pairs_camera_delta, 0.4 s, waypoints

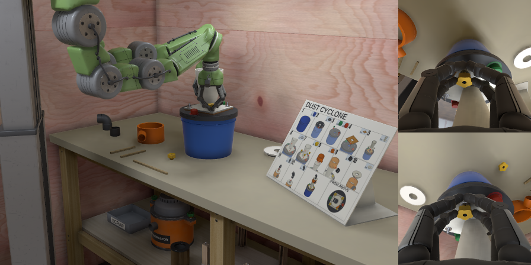R 46 -100 1802, 3 89 46, -99 -4 14, 0, tips 18 -8 143, 18 5 142, -18 21 147, -18 -20 146. L 30 -149 1983, -2 100 6, 99 3 -12, 0, tips 18 9 143, 18 -4 141, -18 -20 147, -18 20 147. Base. Camera 594, 0 -96 -27

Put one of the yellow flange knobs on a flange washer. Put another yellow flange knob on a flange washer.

R: position x=-4 y=+2 z=+2 rotation rx=-0.4 ry=+14.3 rz=+4.4 grip=+42 thumb thumb_x=+0 thumb_y=-21 thumb_z=+3 index index_x=+0 index_y=+25 index_z=+5 middle middle_x=+0 middle_y=+10 middle_z=+1 ring ring_x=+0 ring_y=-11 ring_z=+0 | L: position x=+5 y=+2 z=+0 rotation rx=+0.1 ry=+14.8 rz=+4.3 grip=+42 thumb thumb_x=+0 thumb_y=+21 thumb_z=+4 index index_x=+0 index_y=-25 index_z=+5 middle middle_x=+0 middle_y=-10 middle_z=+0 ring ring_x=+0 ring_y=+11 ring_z=+0 | base forward=+0 left=+0 turn_left=+0.0
